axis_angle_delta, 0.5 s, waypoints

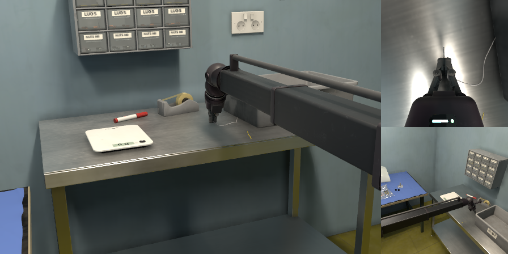R 830 -907 796, 28 -44 -85, -84 -54 0, 0. Camera 300 387 1170, 41 -87 -28, -91 -42 -3

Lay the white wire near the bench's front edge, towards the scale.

position: -0.4 12.6 2.8; rotation: -0.84 -0.54 0.00 13.5
